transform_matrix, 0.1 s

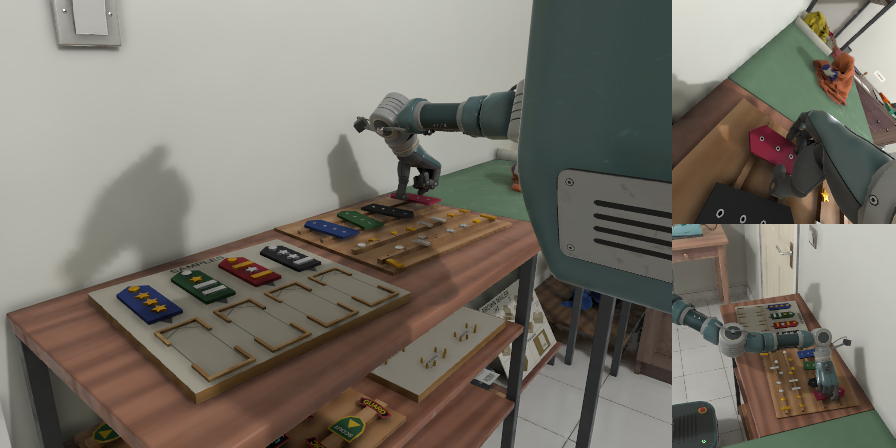R 662 -487 879, 0 0 -100, 4 -100 0, 26, tips 16 19 107, 16 75 108, 6 44 69, -10 40 61, -21 39 55. Base. Camera -37 399 1175, 70 -65 -30, -68 -73 -1
matrix: 0.999 0.036 -0.004 0.662 0.036 -0.999 0.003 -0.487 -0.004 -0.003 -1.000 0.879; gripper: 0.026; thumb: 0.016 0.019 0.107; index: 0.016 0.075 0.108; middle: 0.006 0.044 0.069; ring: -0.010 0.040 0.061; little: -0.021 0.039 0.055
base: 0.000 0.000 0.000

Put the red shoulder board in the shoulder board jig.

matrix: 0.999 0.036 -0.006 0.655 0.036 -0.999 0.004 -0.471 -0.006 -0.004 -1.000 0.894; gripper: 0.011; thumb: 0.016 0.028 0.105; index: 0.017 0.065 0.105; middle: 0.006 0.044 0.066; ring: -0.010 0.040 0.060; little: -0.021 0.040 0.054
